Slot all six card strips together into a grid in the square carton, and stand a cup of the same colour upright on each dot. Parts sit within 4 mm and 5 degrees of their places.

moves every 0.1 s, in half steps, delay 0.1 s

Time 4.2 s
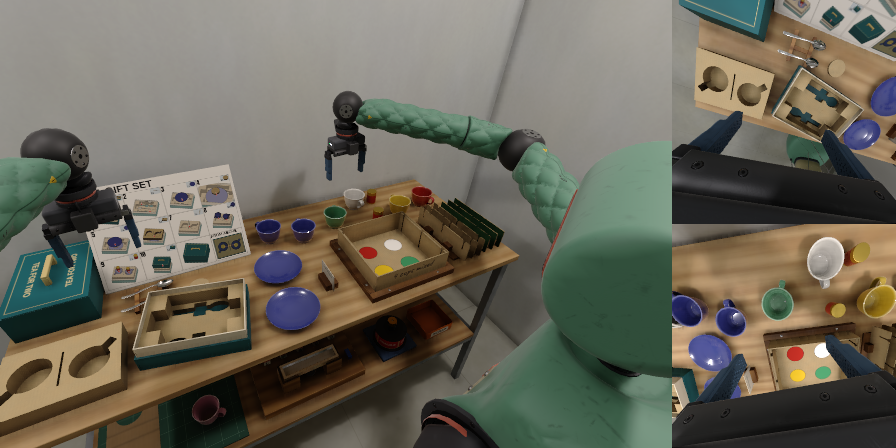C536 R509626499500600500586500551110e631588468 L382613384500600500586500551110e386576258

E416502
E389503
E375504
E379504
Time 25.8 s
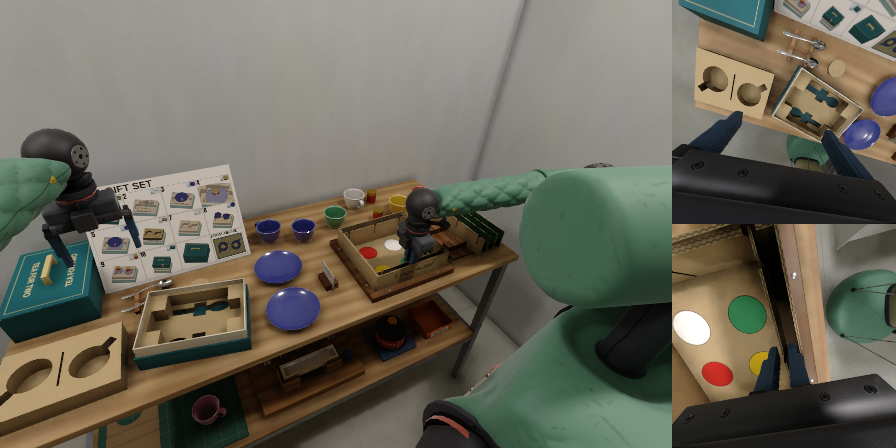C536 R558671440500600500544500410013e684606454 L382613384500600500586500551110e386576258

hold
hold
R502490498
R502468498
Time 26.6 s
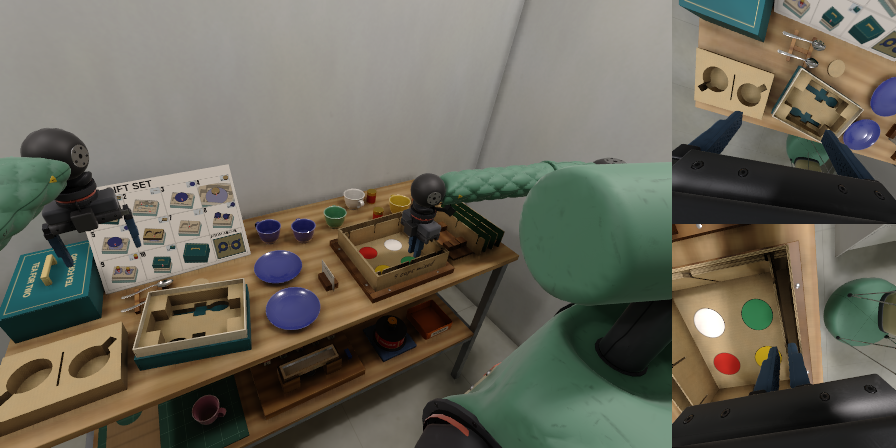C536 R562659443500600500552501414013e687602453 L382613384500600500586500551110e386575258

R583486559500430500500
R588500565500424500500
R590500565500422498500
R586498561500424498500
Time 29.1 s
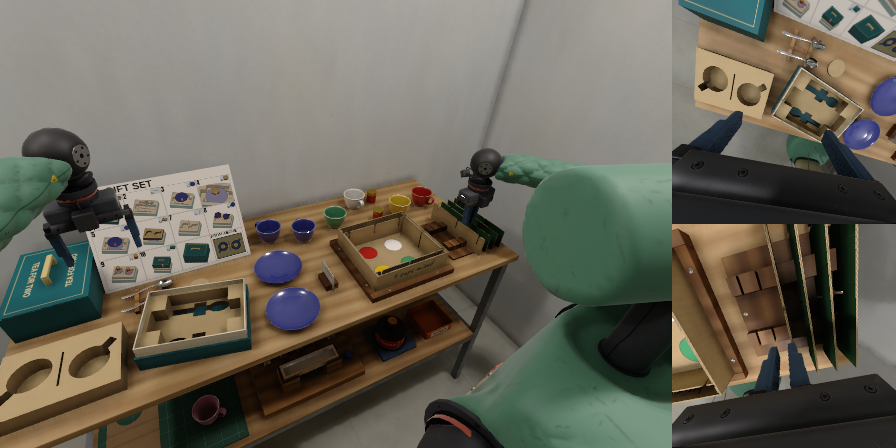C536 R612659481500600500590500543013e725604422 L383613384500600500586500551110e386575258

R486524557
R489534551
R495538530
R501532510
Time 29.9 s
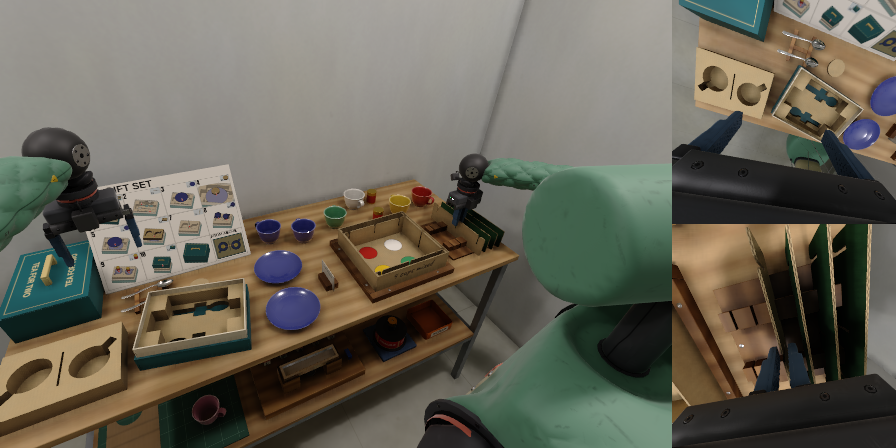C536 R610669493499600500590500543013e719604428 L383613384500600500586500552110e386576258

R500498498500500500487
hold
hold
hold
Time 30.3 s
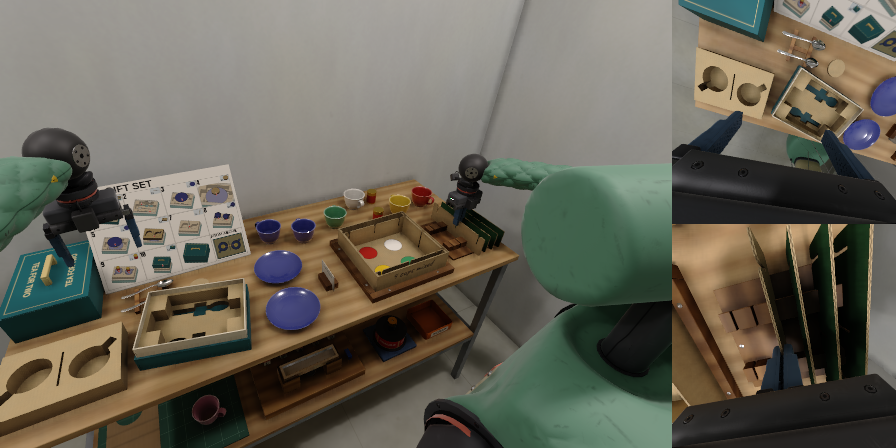C536 R610669493500600500590500543002e719605428 L383613384500600500586500551110e386576258

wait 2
R500494498
R500478498
R500458498
R500436498
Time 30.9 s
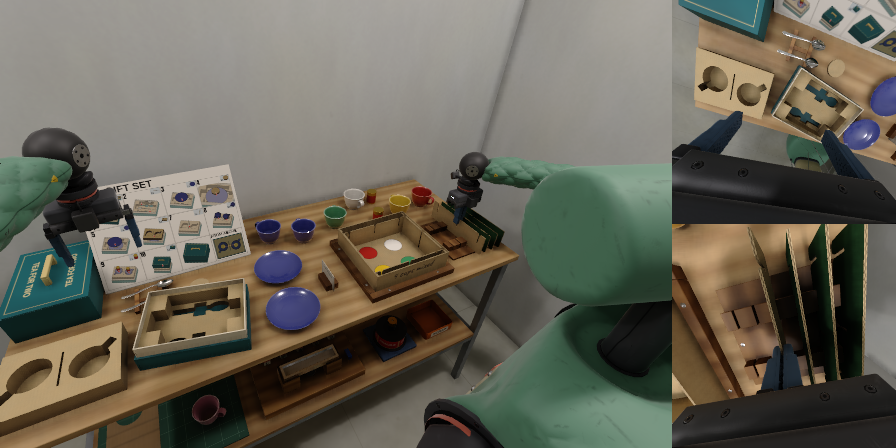C536 R610667493499600500590500543002e719604428 L383613384500600500586500551110e386576258

R498420498
R490400495500502500500
R479396488500508500500
R449426473500532498500e464480535
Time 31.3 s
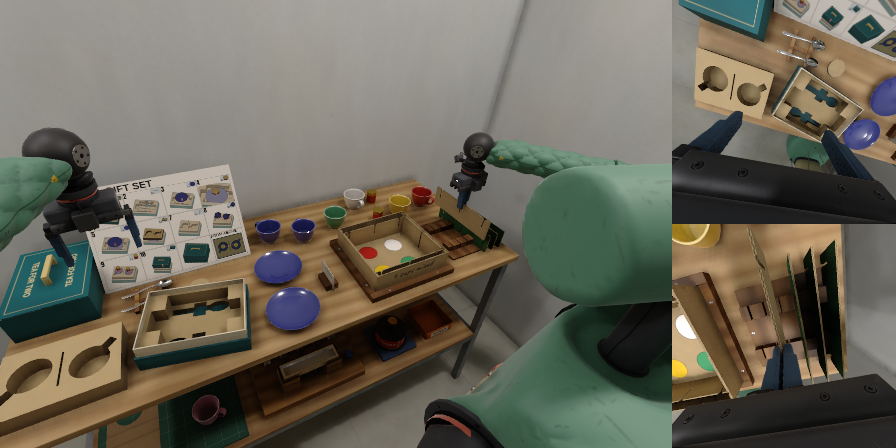C536 R609649493499600500591501542002e719602428 L383613384500600500586500552110e386576258

R422468460500556498500e447482549
R408492454500568500500e438490554
R408498452498572502500e438496552
R410498453500574502500e434494552
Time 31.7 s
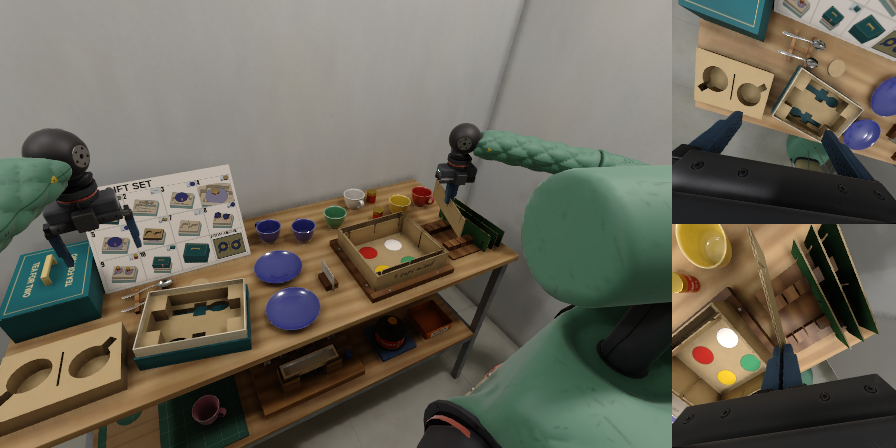C536 R592643485500600500600500501002e710599436 L383613384500600500586500551110e386576258

R414498455500572500500e430490551
R412498453500574500500
R410496455500574502500
R410498455500572502500
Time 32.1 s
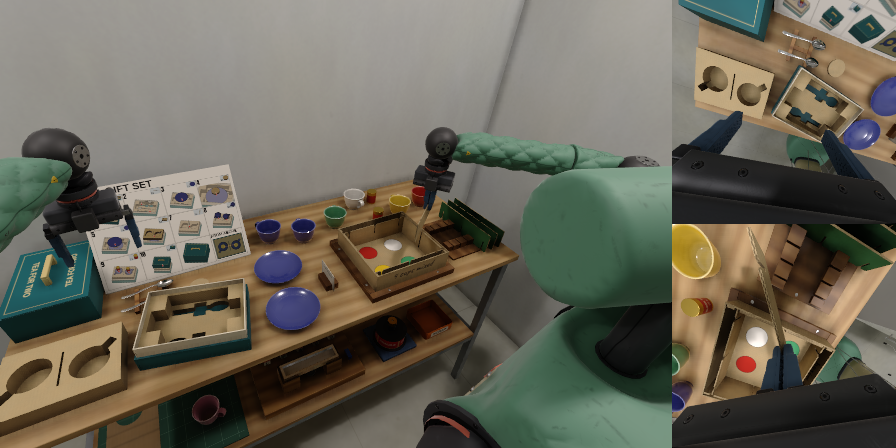C536 R573642475501600500586500449002e697597446 L383613384500600500586500551110e386576258

R412498455500570500500e415490548
R412502455500564500500e411486545
R418508457500552502500
R443522470500532502500
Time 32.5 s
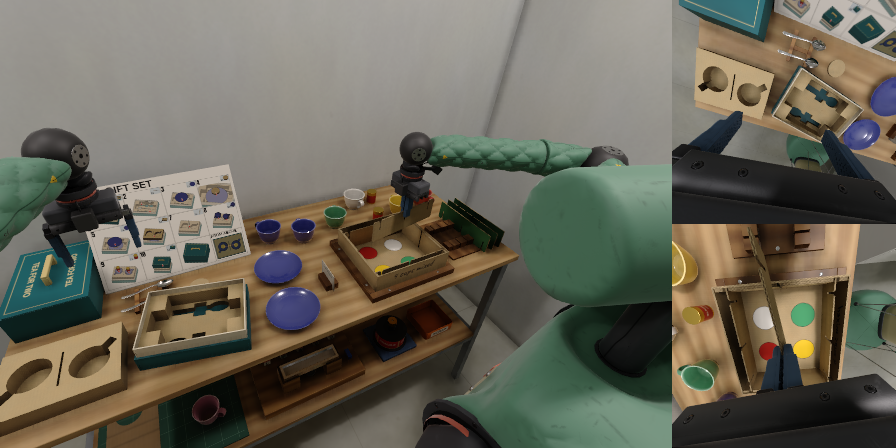C536 R553643466501600500552500415002e681594455 L382613384500600500586500551110e386576258

R473532485
R496522496
R502508498
hold
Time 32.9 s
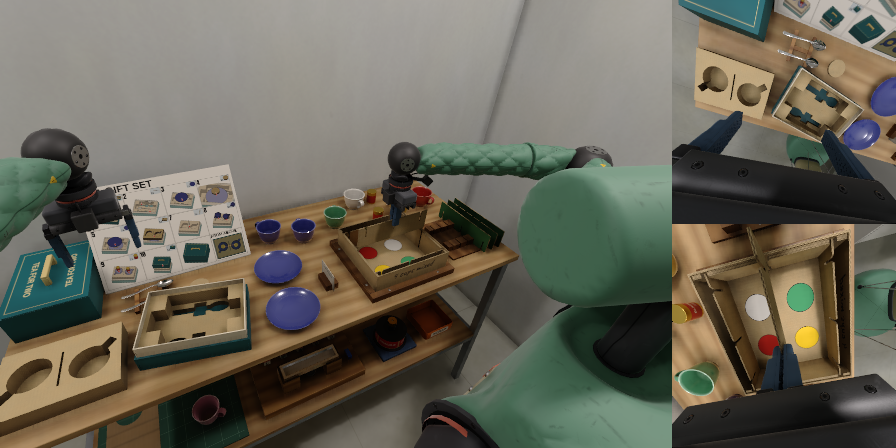C536 R547648463500600500544500410002e674596459 L382613384500600500586500551110e386576258

hold
hold
hold
R504498498
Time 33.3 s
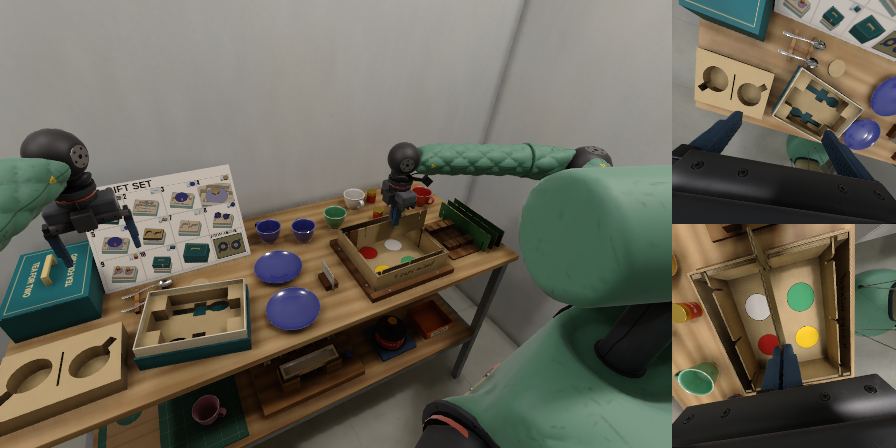C536 R547649463500600500544500410002e673596459 L382613384500600500586500552110e386576258

R506498501
R506498501
hold
hold
hold
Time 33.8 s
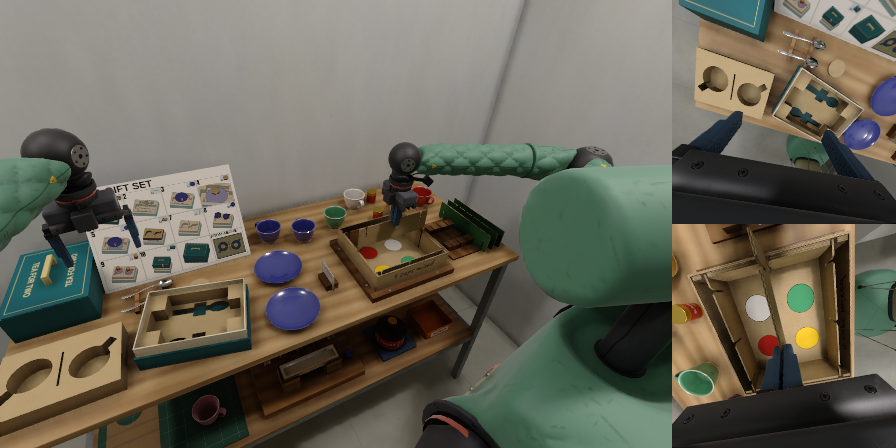C536 R547649463500600500544500410002e674596459 L382613384500600500586500552110e386576258

R502508498
R502516498
R502522500
R502520500
R502522500
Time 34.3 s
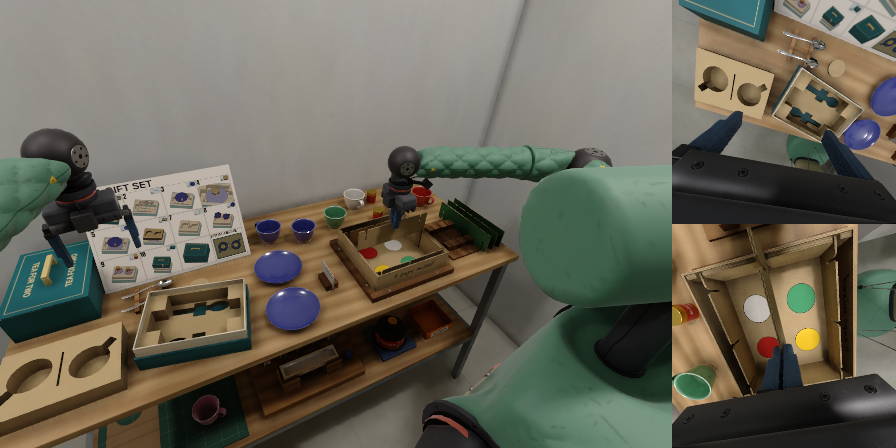C536 R547652463500600500544500410002e674598459 L382613384500600500586500551110e386576258

R504524498
R504534498
R502546500
R502554500e489522505
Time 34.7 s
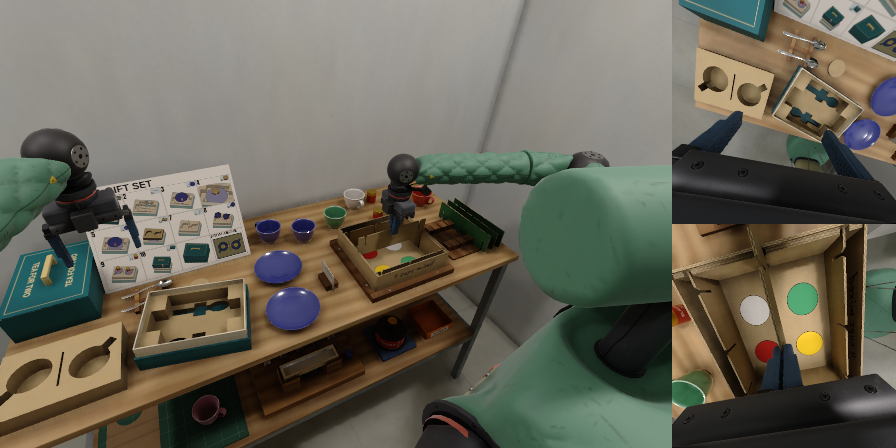C536 R547658463500600500544500410002e674600459 L382613384500600500586500551110e386576258

R502552498e489518505
R502538498
R502526498
hold
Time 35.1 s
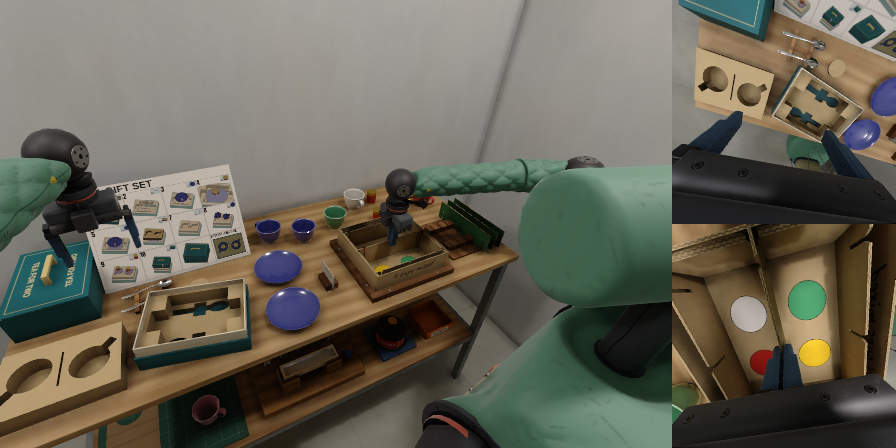C536 R547669463500600500544500410002e674604459 L382613384500600500586500551110e386576258

R502502500
hold
hold
hold
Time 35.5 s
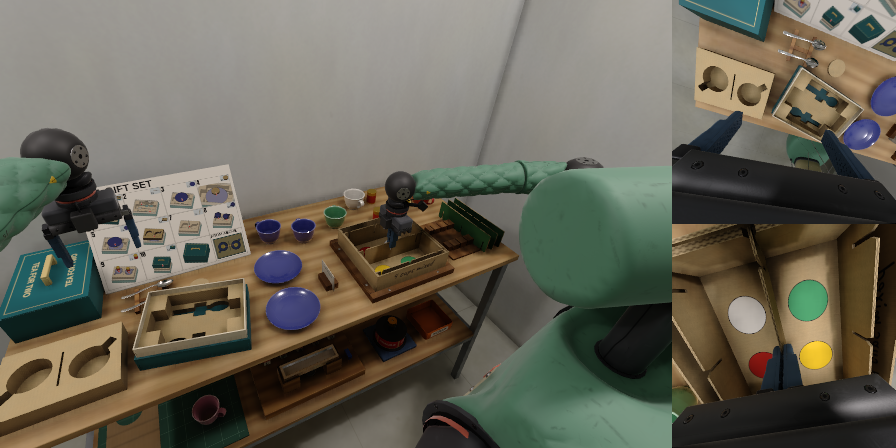C536 R547670463500600500544500410002e673605459 L382613384500600500586500551110e386576258

hold
hold
hold
hold
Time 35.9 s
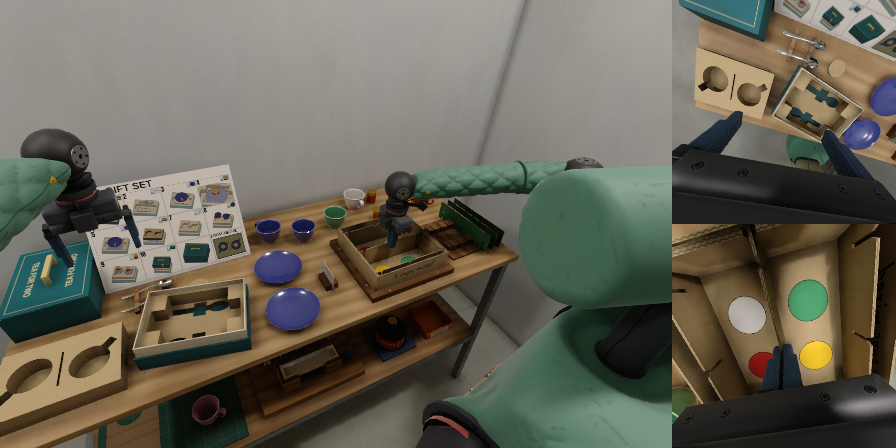C536 R547670463500600500544500410002e673605459 L382613384500600500586500551110e386576258

R502500498502500500511
hold
hold
hold
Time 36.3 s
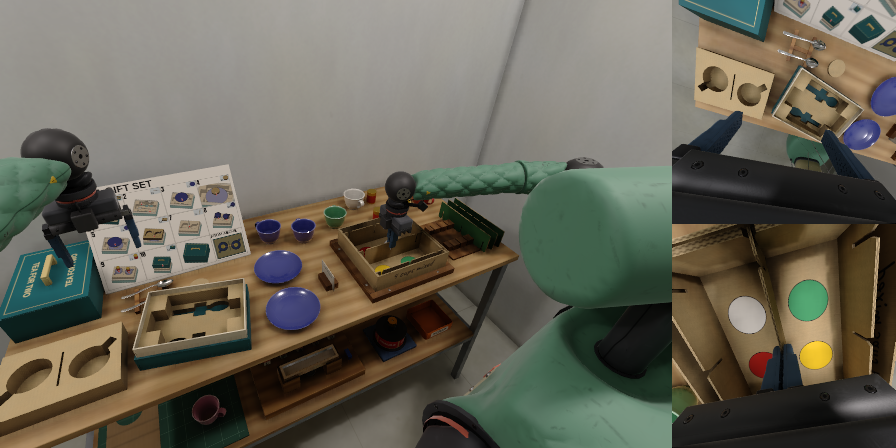C536 R547670463500600500544500410002e673604459 L382613384500600500586500551110e386576258

hold
hold
hold
hold
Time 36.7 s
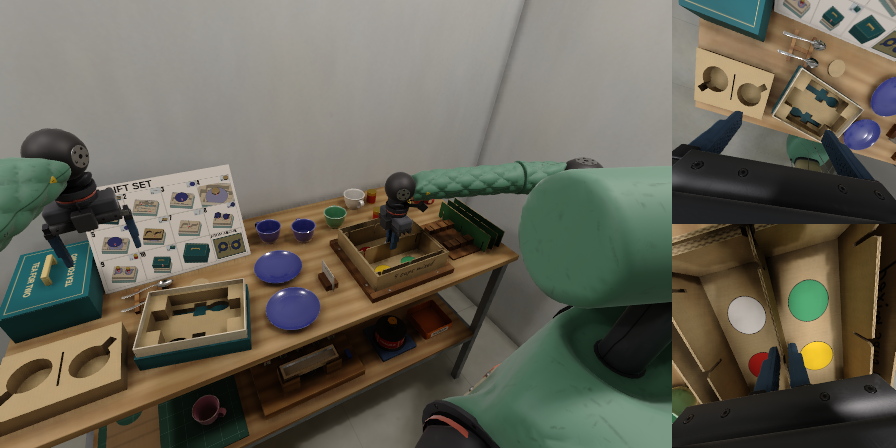C536 R547671463500600500544500410013e673605459 L382613384500600500586500552110e386576258

R502494500
R502474500
R506450501
R527430507500488500500
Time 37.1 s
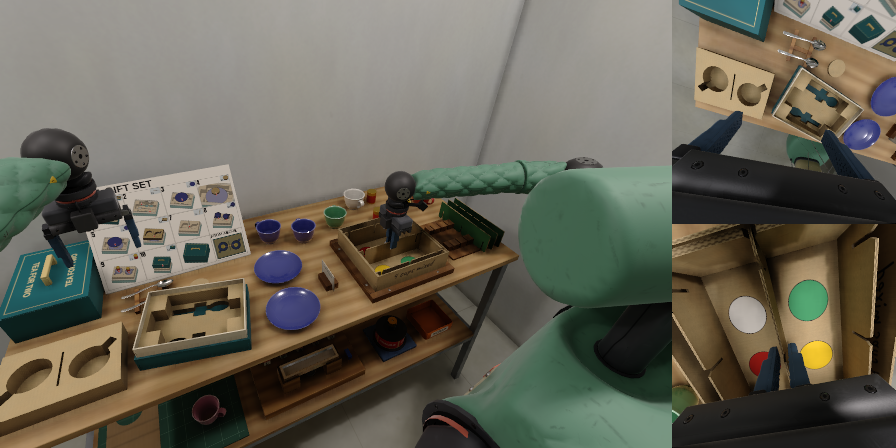C536 R547669463500600500544500410013e673604459 L382613384500600500586500552110e386576258

R555428516498470500500
R584450525500450500500e570482467
R605480531500432500500
R615496534500424500500
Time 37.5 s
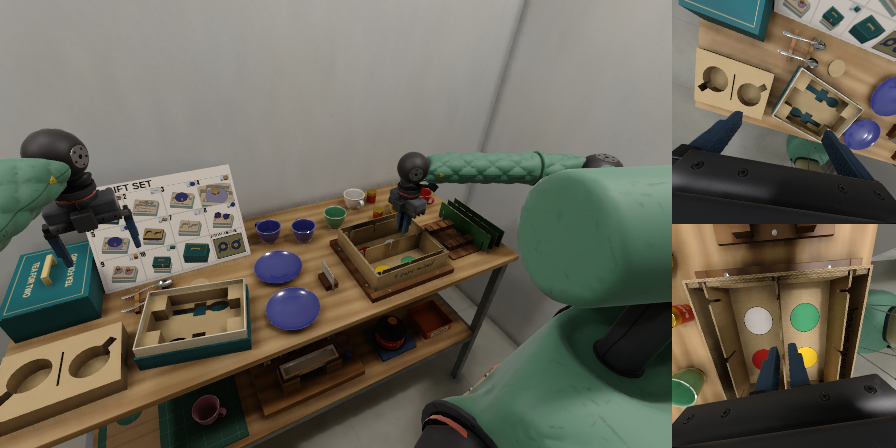C536 R558656466500600500562500421013e684599454 L382613384500600500586500551110e386576258

R615500536500424500500
R617500536500422500500
R615498534500422498500
R613496534500422498500
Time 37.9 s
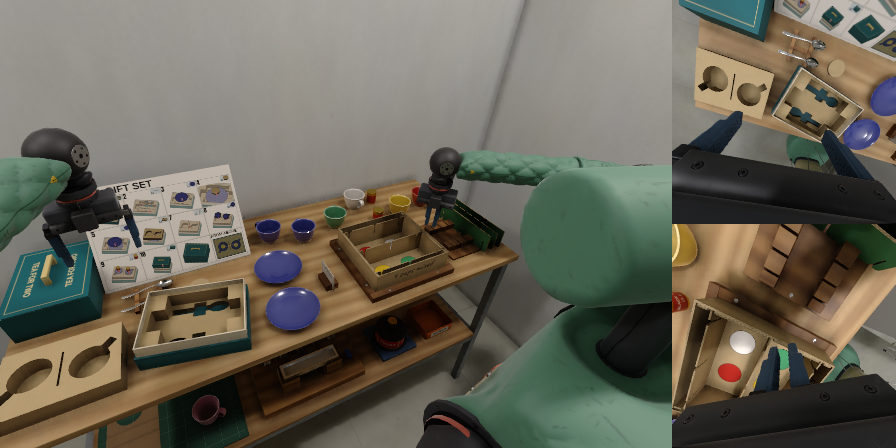C536 R582656474499600500594501467013e705601441 L383613384500600500586500552110e386576258

R615498536500422500500
R611502533500426500500
R605504531500432498500
R584510525500454498500
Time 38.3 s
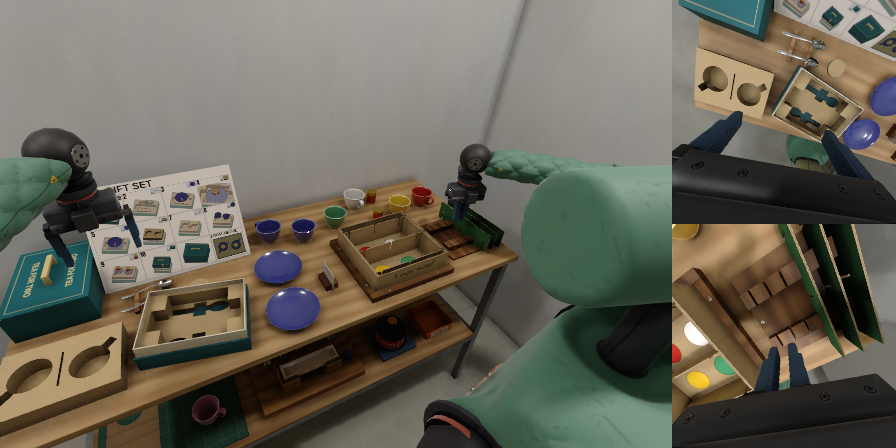C536 R606656482499600500597501523013e721603426 L383613384500600500586500552110e386576258

R555518516502478500500
R525514507
hold
hold
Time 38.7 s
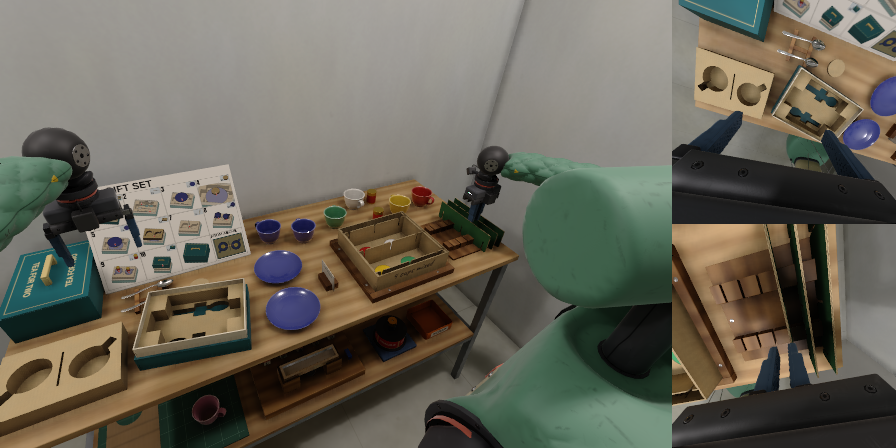C536 R620659486499600500590501543013e727604418 L383613384500600500586500552110e386576258

hold
hold
hold
R498496498
R496496498
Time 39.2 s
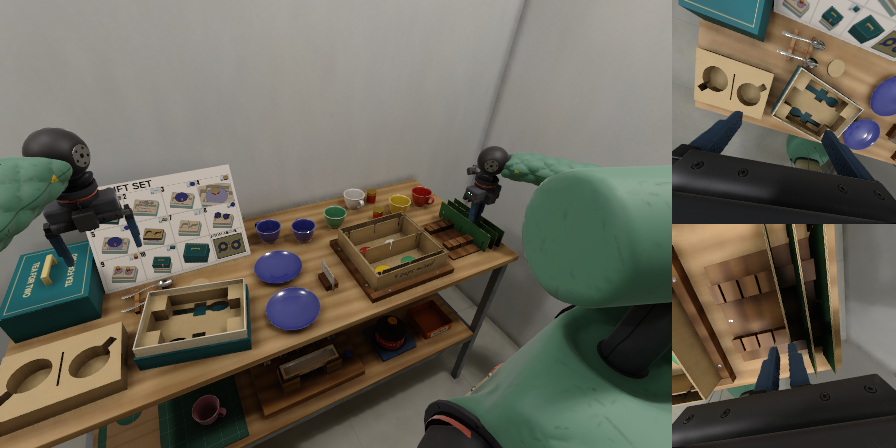C536 R620659486499600500590500543013e727604418 L383613384500600500586500551110e386576258

hold
hold
R500496496
hold
R499500506
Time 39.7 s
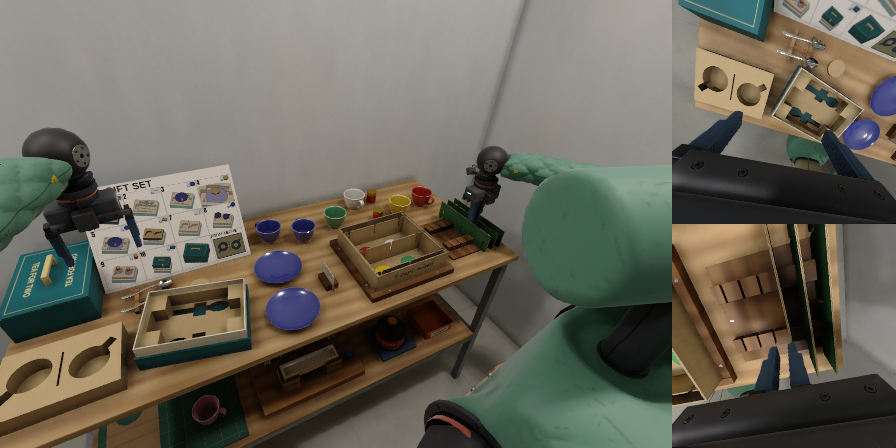C536 R619659486500600500590500543013e727604419 L383613384500600500586500551110e386576258

R500508524
R499520534
R499532530e477498526 Le499500510
R500536520
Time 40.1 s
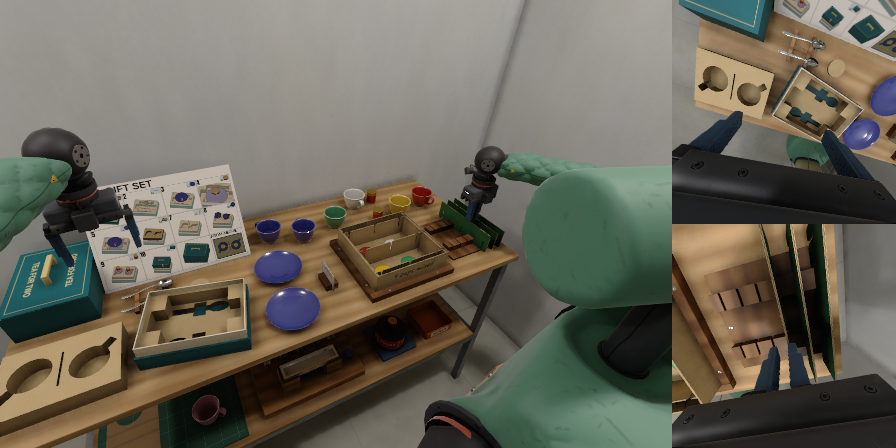C536 R619662490500600500590500543013e725604421 L383613384500600500586500552110e386576258

R501530508
R500522500
R500508498
hold
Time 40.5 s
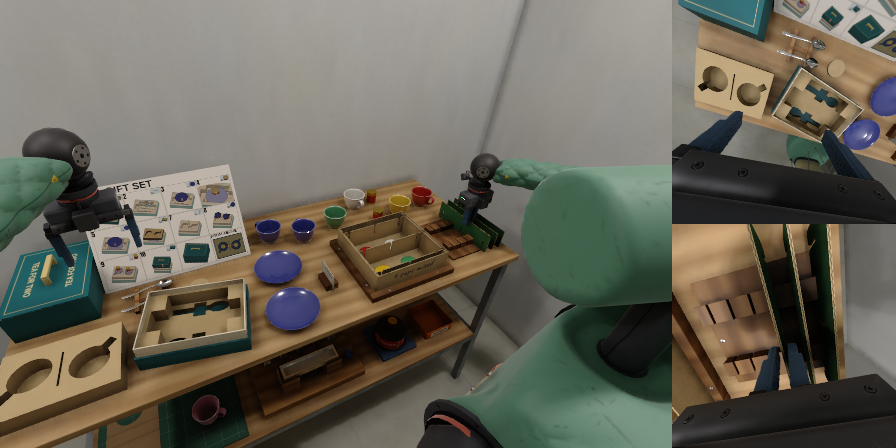C536 R619669493500600500590500543013e724604422 L383613384500600500586500551110e386576258

hold
R500496496500500500487
hold
R500496498
hold
